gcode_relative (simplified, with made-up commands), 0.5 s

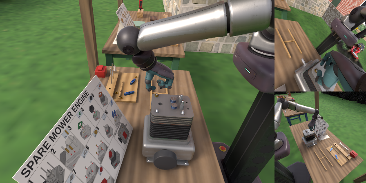R 477 140 241, 0 0 -100, -89 -45 0, 7, tips 17 31 106, 18 63 108, 7 44 74, -10 40 66, -22 39 59. Base. Camera 527 687 628, 4 -81 -59, -100 -6 3

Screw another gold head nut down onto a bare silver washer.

G91 G1 X-25.6 Y-58.9 Z-8.3 A0.2 B0.0 C19.1 S8.0
